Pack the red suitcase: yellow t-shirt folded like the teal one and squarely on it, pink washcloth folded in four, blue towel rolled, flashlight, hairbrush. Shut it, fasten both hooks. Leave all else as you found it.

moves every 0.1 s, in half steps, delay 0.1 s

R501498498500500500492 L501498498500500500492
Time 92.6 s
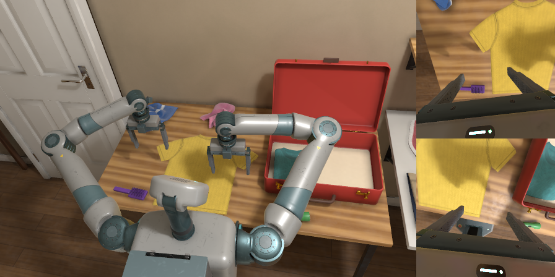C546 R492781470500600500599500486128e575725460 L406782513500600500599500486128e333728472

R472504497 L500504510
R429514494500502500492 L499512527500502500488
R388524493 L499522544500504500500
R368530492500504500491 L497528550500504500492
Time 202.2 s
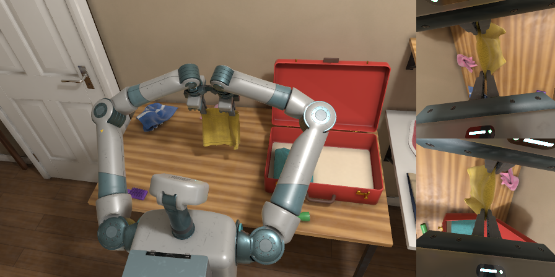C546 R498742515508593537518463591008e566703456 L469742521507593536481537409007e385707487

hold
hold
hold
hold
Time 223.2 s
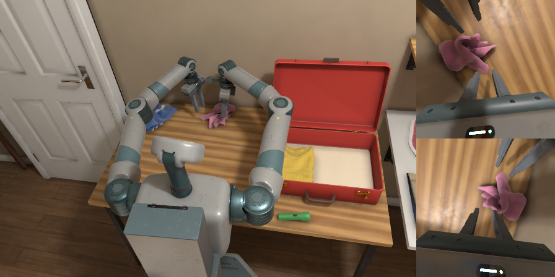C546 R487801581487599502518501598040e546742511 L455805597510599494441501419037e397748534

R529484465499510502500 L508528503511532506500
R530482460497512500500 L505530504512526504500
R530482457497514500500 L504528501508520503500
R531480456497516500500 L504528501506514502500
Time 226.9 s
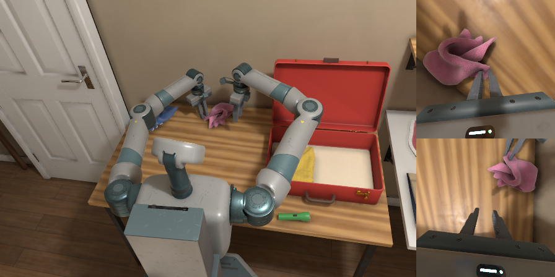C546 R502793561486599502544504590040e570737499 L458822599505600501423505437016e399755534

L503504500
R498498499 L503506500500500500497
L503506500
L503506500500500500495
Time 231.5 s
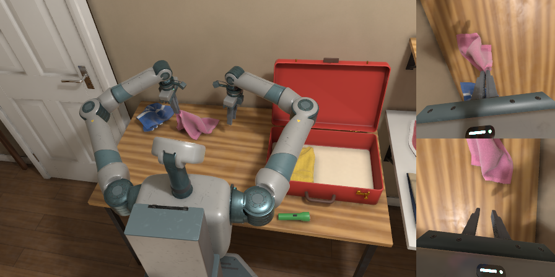C546 R492796559488599503542503591034e565738502 L430781568506599513470514406004e352735523

R394536485502496497497e418512538 L501498498496500485500
R400536489e418512536 L502500497495500486500
R405536496e421514531 L502500497494502488500
R410538502 L502498497492502487500
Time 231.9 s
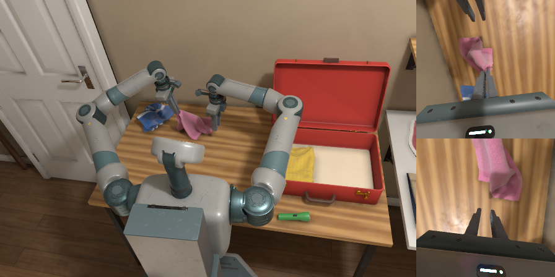C546 R474802556490599504540500591027e552740509 L430781568515598510471514405004e348738522

R412538506 L501498498492502487500
R416540512 L501498498492500487500
R420538512 L501498498491500488500
R432538514 L502496497493500490500
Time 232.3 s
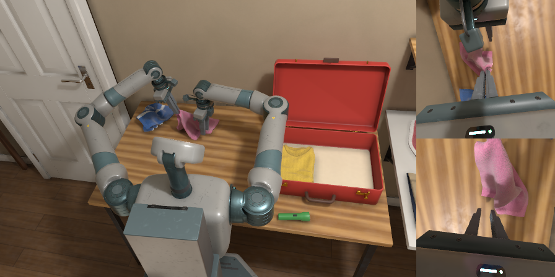C546 R459809558490599504540501591027e540743513 L430781568522597506471512405004e346741521

R446536512 L502496497493500492500
R462532511 L502498497
R476530509
R486526509
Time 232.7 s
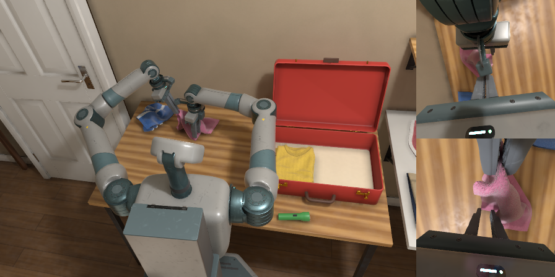C546 R449815560490599504540501591027e529747515 L430781568527596502471510405004e345742521

R493522510
R496514505
R499508502501500498500
Re492496501
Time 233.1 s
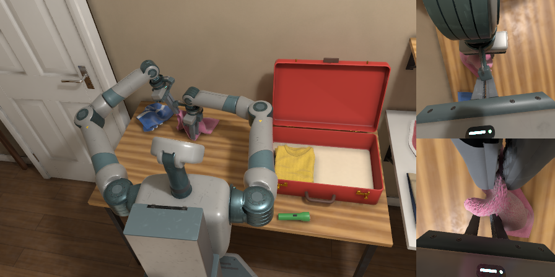C546 R447819562490599504540501592027e527750516 L430781568527596501471510405004e345742521

hold
hold
R502498497
hold
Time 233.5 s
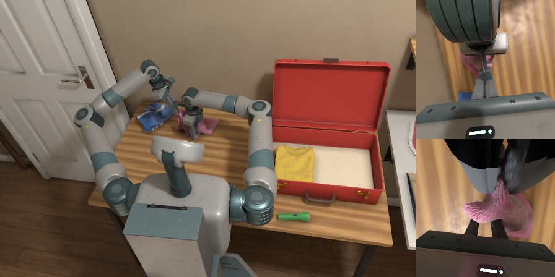C546 R446820562491599504540500592027e526749516 L430781568527596502471510405004e345742521

hold
R502496497
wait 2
R501500498
R496506499
R493512500
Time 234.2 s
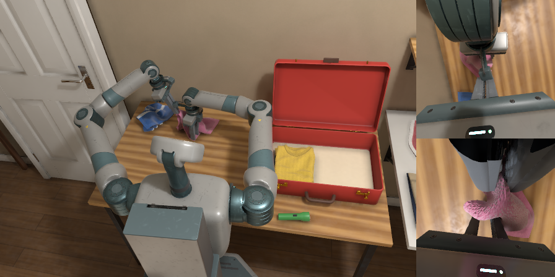C546 R447820562491599504540500592027e526749516 L430781568527596501471510405004e345742521

R493516500
R496514499
R498512499
R498508499
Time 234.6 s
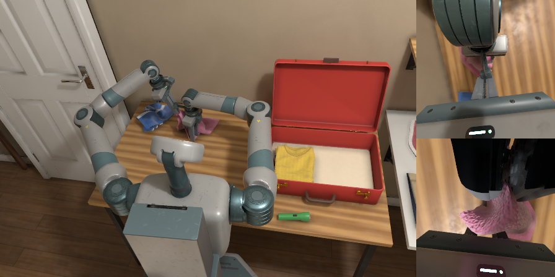C546 R445822562491600504540500591027e525750516 L430781568527596502471510405004e345742521

R498506499 L503498500
R498504499
hold
hold
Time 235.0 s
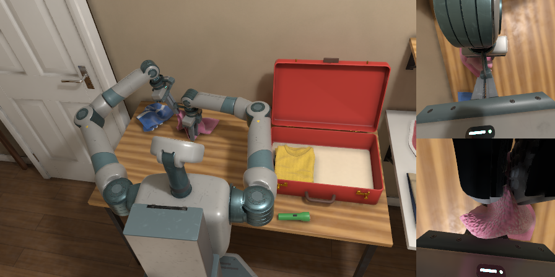C546 R445822562491600504541500591027e525751516 L430781568527596502471510405004e345742521

R500502497
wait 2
R501504498500500503495
hold
R503502500499500502494
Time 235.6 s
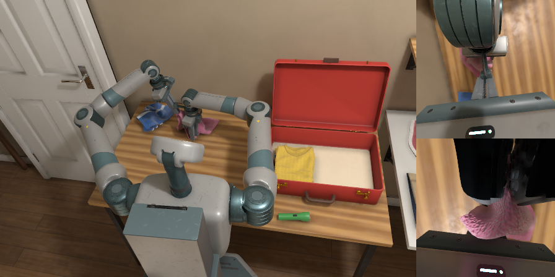C546 R445822562491599504541500591022e525751516 L430781568527596502471510405004e345742521

R502502501
R503504502500500500494
R503504502
R503504502500500500497
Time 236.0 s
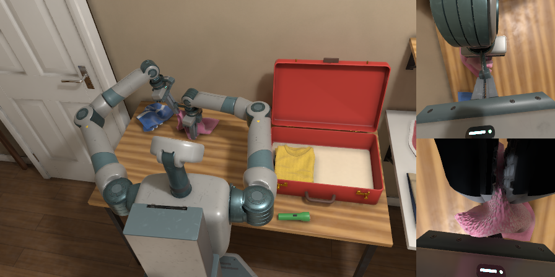C546 R445822563491599504541500591011e525751516 L430781568527596502471510405004e345742521

R503502502
R503504502500500500495
R503504502
R503504502
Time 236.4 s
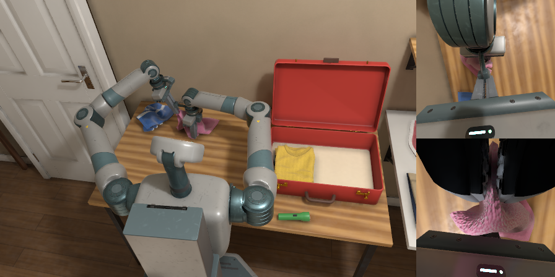C546 R446822563490599504541500591003e525751516 L430781568527596502471510405004e345742521

hold
hold
hold
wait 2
R516484492500498500500 L502498497498498503500
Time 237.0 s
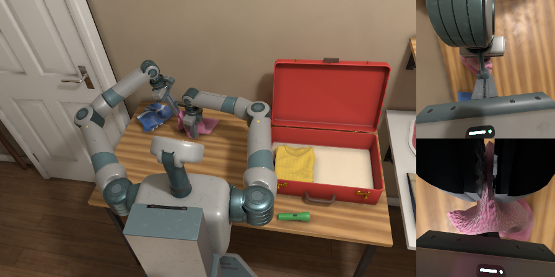C546 R446822564490599504541500591003e525751516 L430781568527596502471510405004e346742521

R532466487 L502496497498498506500
R545448481500496500500 L504494495497496508500
R550436477500496500500 L506490492498496509500
R549432475500494500500 L504488491500496507500
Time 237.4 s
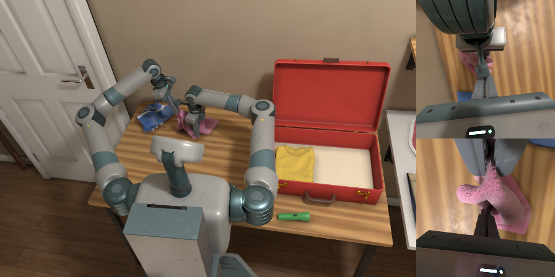C546 R451817562490599504539500592003e529749516 L431781568524597500472508404004e347741522

R551430476 L504486491501496508500
R555428477501494498500 L506482489502496507500
R557426475503494500500 L510476487504496508500
R561420473506492499500 L512468481504496508500
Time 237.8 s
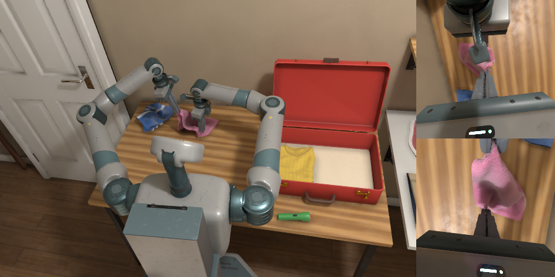C546 R459805558490599505537499593003e538743513 L431779567520598502474507404004e349739522

R563418473507492498500e561450473 L514460478506496509500
R565414471507490498500 L517452475507494510500e522464501
R562414472508490496500 L515450474507494510500e524460501
R556412472508490496500 L515448474507496510500e523456500
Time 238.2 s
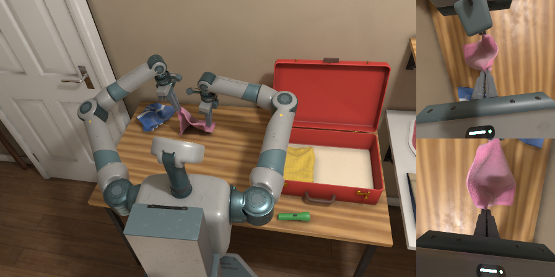C546 R469792554491599508532495595003e549735509 L433773563515599506476509403004e352734523

R552414471508492496500 L515454474507496510500
R547414475505492494500 L513458477506496509500
R539414475503492492500 L513462477507496508500e518458496
R534414475503492490500 L510466477505496506500e514450491
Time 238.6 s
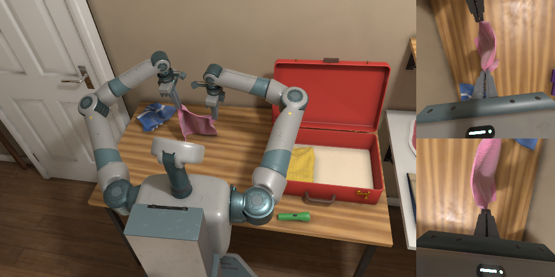C546 R478778550493599512527490596003e556726504 L436765559509599510477512403004e355727522

R531414476502492487500 L509466479506496509500e516448489
R525412477504494485500 L507468478504494508500
R521416479501494486500 L507470480504496508500
R514440485501496488500 L505480486504496505500
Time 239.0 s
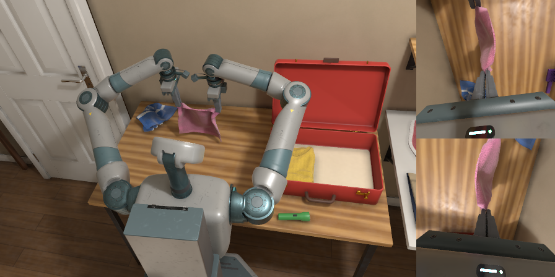C546 R482763546499599514522487597002e557717501 L437760556504599513479513403004e357719521

hold
hold
hold
hold
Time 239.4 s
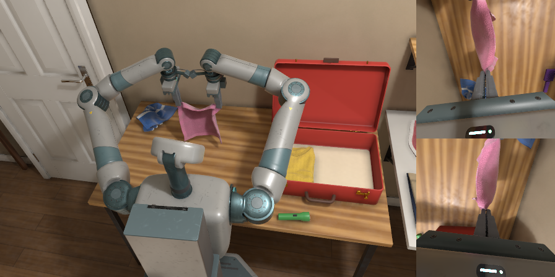C546 R484758545503599514521486597002e555712499 L437758555502599514479514403004e359716520

hold
hold
hold
R500498497
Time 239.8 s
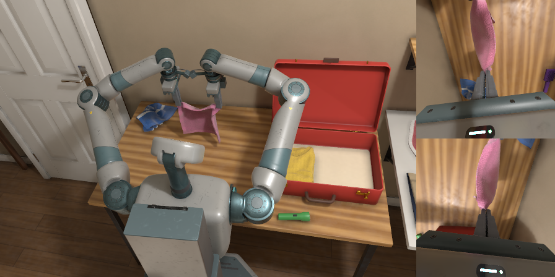C546 R484758545503599514521486597002e555712499 L438758555502599514479514403004e359716520

hold
hold
hold
hold
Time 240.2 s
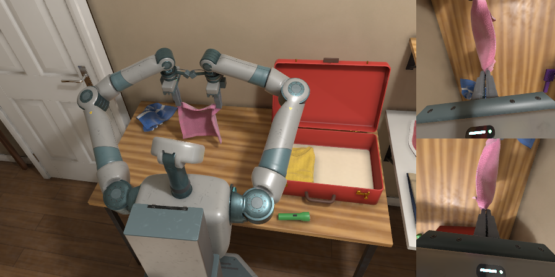C546 R484758545503599514521486597002e555712499 L437758555502599514479514403004e359716520

hold
hold
hold
hold
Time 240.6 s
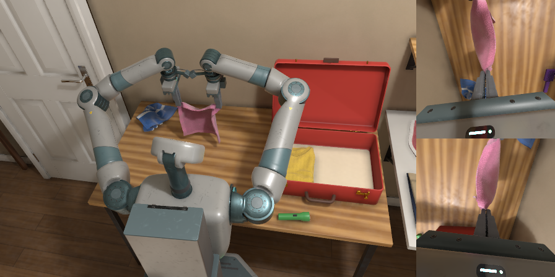C546 R484758545503599514521486597002e555712499 L437758555502599514479514403004e359716520

hold
hold
hold
hold
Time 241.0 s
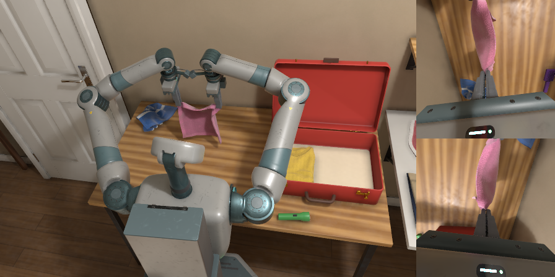C546 R484758545503599514521486597002e555712499 L437758555502599514479514403004e359716520

hold
hold
hold
hold
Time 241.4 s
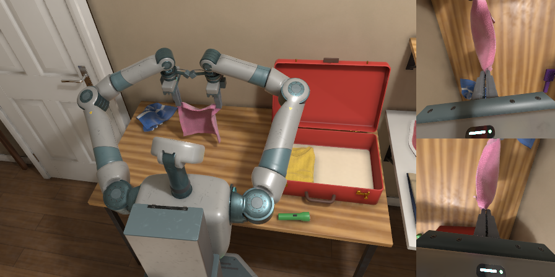C546 R484758545503599514521486597002e555712499 L437758555502599514479514403004e359716520

hold
hold
hold
hold
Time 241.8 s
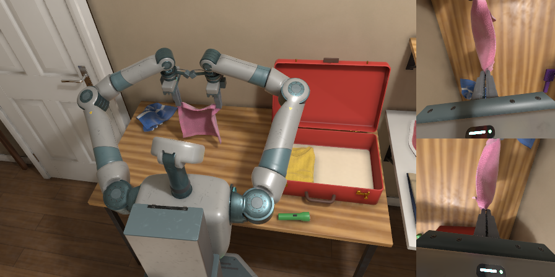C546 R484758545503599514521486597002e555712499 L437758555502599514479514403004e359716520

hold
hold
hold
hold
